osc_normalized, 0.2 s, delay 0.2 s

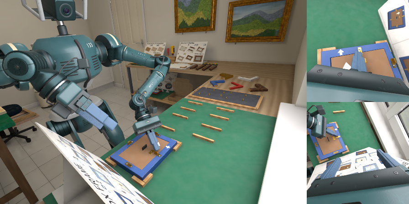R 522 -186 283, 47 41 -78, 88 -22 42, 110. L 512 16 56, 64 -27 -72, -38 -93 1, 0. Base. Camera 853 -367 496, -60 68 -42, 78 62 -9

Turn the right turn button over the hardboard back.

[0.000, 0.000, 0.000, 0.000, 0.000, 0.000, -1.00, -0.026, -0.109, 0.047, 0.000, 0.000, 0.000, 1.00, 0.000, 0.000, 0.000]
